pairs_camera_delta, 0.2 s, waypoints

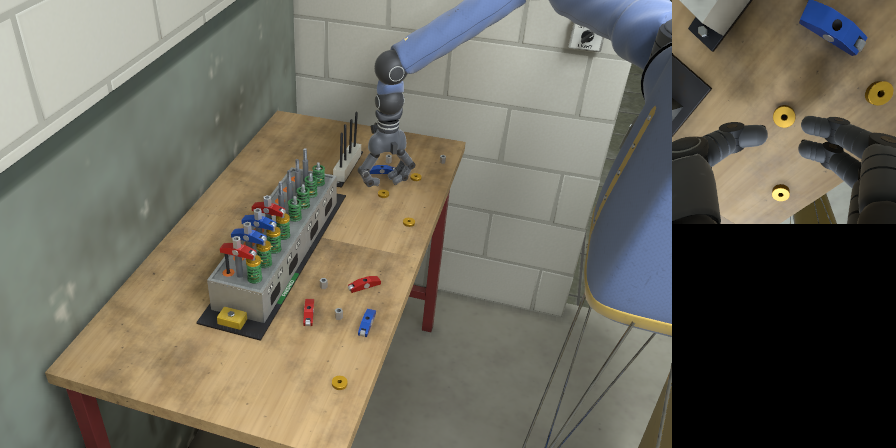R 143 -121 2043, -1 81 59, 92 -23 32, 35, tips 0 -30 159, 15 28 160, -15 28 160. Base. Camera 1162, 0 -80 -60

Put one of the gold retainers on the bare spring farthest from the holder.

position x=-1 y=+10 z=+11 grip=+1 thumb thumb_x=+0 thumb_y=+0 thumb_z=+0 index index_x=+0 index_y=-1 index_z=+0 middle middle_x=+0 middle_y=+0 middle_z=+0 | base forward=+0 left=+0 turn_left=+0.0
